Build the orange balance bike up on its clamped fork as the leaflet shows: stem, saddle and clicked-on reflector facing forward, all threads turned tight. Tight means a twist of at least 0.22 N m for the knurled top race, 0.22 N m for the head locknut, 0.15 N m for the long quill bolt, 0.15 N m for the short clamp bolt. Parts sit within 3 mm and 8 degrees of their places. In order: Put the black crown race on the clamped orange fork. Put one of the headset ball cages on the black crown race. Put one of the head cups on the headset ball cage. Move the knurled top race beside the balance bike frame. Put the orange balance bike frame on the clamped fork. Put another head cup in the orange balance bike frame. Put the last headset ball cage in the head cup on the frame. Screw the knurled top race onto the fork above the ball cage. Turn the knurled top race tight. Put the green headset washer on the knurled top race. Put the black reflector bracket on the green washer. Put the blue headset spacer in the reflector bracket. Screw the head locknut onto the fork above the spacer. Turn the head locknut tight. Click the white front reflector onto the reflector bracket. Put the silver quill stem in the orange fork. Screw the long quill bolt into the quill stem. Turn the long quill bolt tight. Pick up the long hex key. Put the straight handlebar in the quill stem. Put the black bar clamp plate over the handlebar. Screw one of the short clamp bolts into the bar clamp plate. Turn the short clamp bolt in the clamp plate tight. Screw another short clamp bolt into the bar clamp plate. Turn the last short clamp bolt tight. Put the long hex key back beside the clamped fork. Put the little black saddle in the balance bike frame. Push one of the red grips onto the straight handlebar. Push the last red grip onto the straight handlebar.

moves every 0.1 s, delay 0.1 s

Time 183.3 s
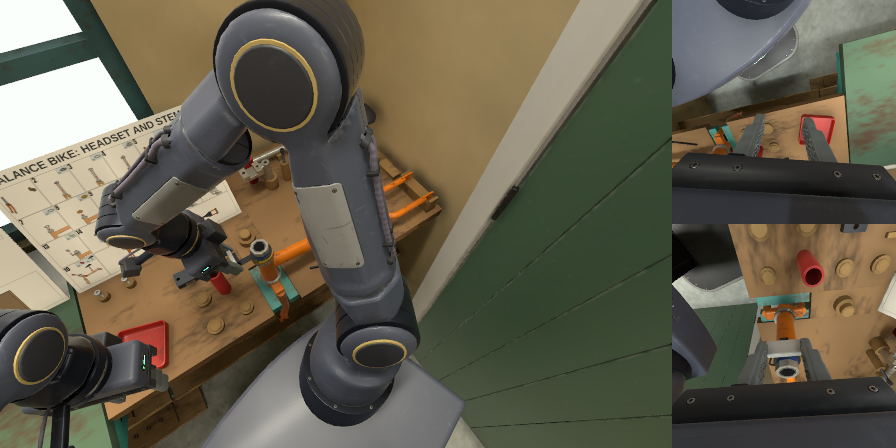C556 R446638326529594519444500583039e488531312 L428624269500600500403500474045e426529199

R502502500500501500500
R501502501500503500500
R501501501500504500500
R501500500500502500500
R501501499500499500500
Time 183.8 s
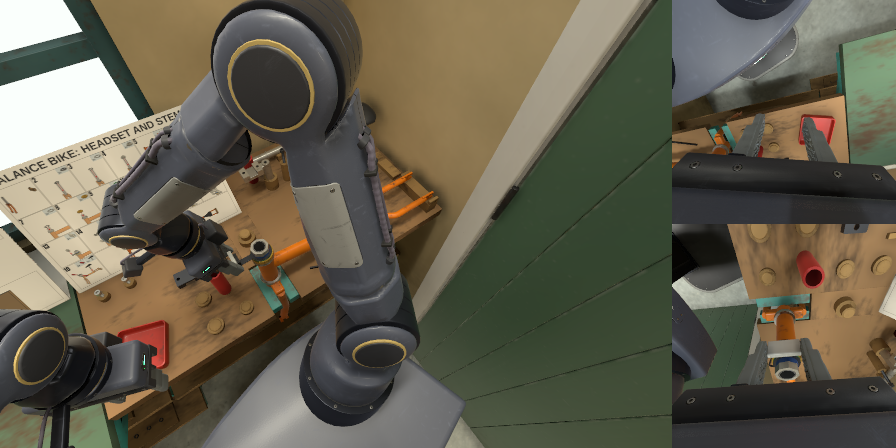C556 R446639326528594519444500583039e488532312 L428624269500600500403500474045e426529199

R501501499500498500500
hold
hold
R501501499
R501503499
R501505499
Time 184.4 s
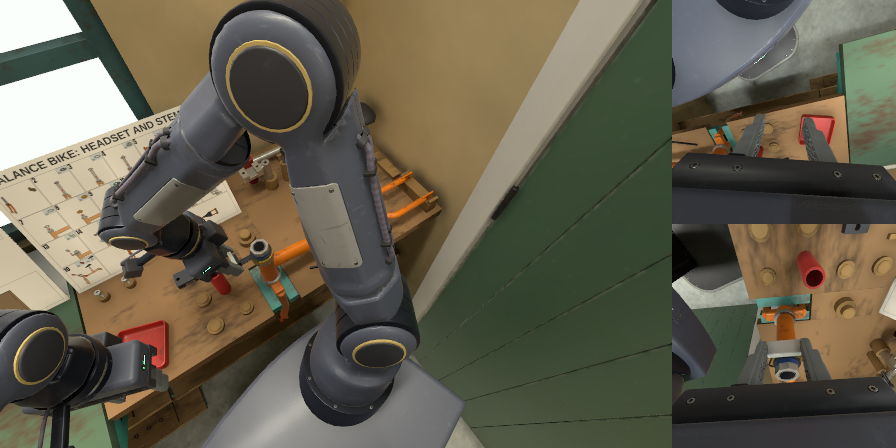C556 R446639326529594519444500583039e487532312 L428624269500600500403500474045e425529199

R501506499
hold
hold
R501503500
R501501500
R501499500
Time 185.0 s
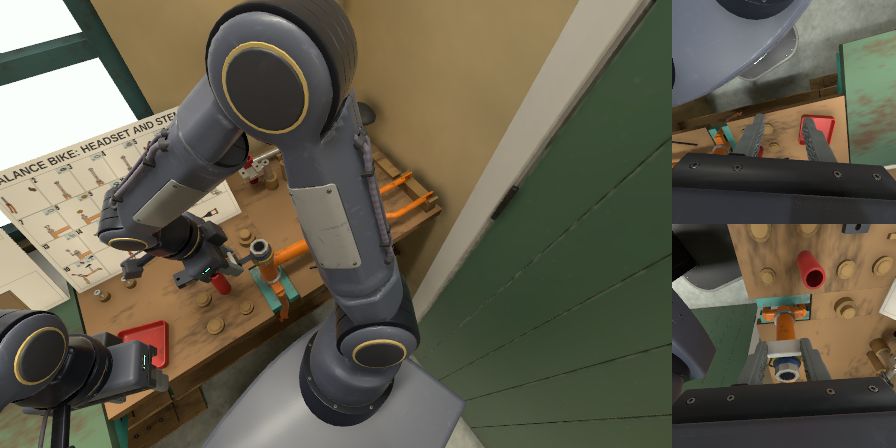C556 R446640326529594519444500583039e487532312 L428624269500600500403500474045e425529199

R501497500
hold
hold
R501498500
R501498500500500500510
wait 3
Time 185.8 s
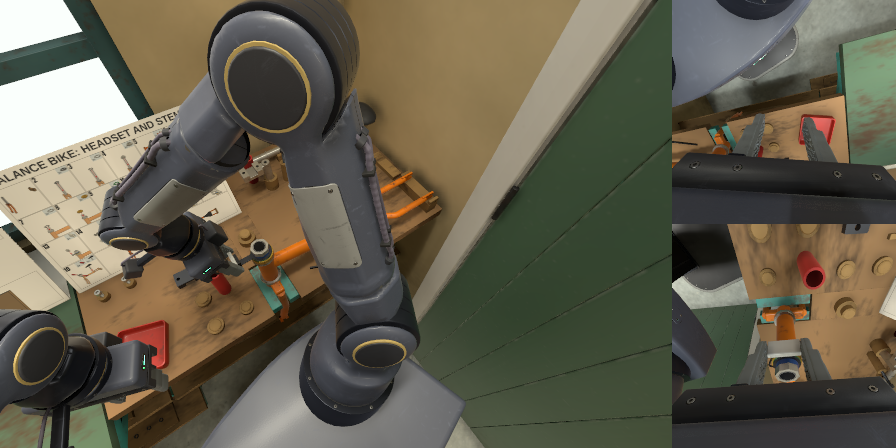C556 R446640326529594519444500583039e487532312 L428624269500600500403500474045e426529199

R501500499
hold
hold
hold
R501488499 L500495509503498501500
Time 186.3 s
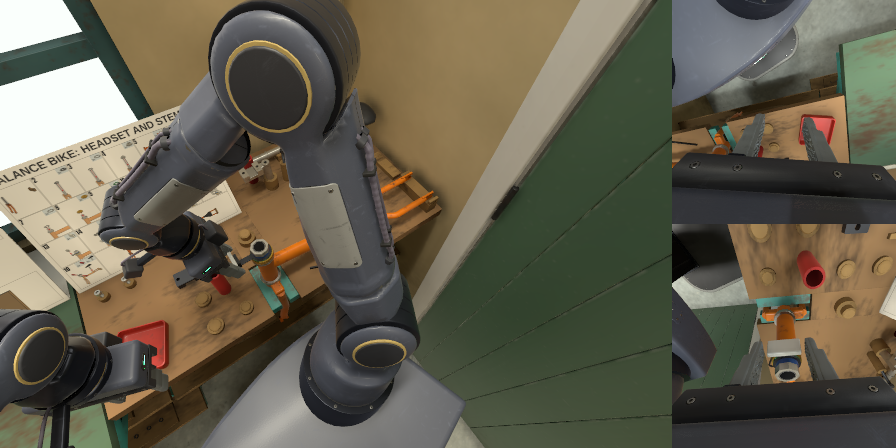C556 R446640326529594519444500583049e487532312 L428624269500600500403500474045e426529199

R501477503500497501500 L498491521508495503500
R500477519499486502500 L495491534515491506500
R501484536498474502500 L493494542520488508500
R500490545497467502500 L492499545521487509500
R500495546497463502487 L493503540519488508500
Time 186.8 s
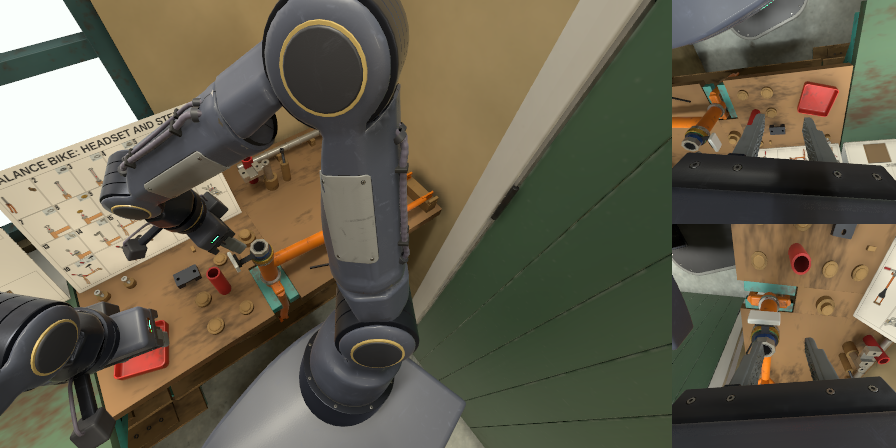C556 R446631334522595522429500570049e496530314 L426621282491598519407499463045e426529201

R500500541497462501500 L496505528513492506500
R500502535497462500500 L498505517507496503500
R499505530497462500500 L499503507
R499506527496462500500 L500500501502499501500
R500507525496462500500
